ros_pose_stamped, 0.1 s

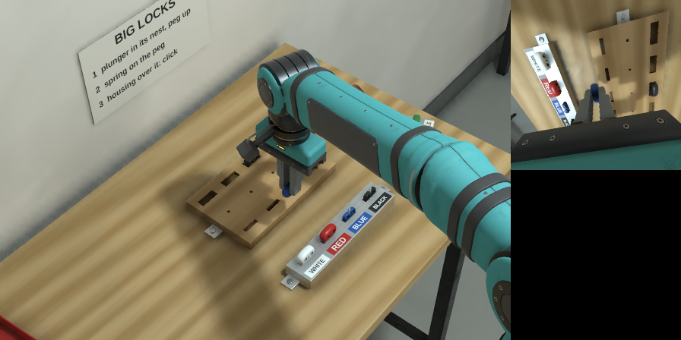R 653 33 85, 0 1 -100, 92 40 0, 12. Camera -210 479 1141, 63 -28 -72, -43 -90 -3
pose: {position: {x: 0.6527, y: 0.0327, z: 0.0851}, orientation: {x: -0.547, y: -0.837, z: -0.002, w: 0.001}}
gripper: {position: 0.0118}

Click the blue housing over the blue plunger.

pose: {position: {x: 0.6092, y: -0.0223, z: 0.0841}, orientation: {x: -0.547, y: -0.837, z: 0.001, w: 0.000}}
gripper: {position: 0.0000}
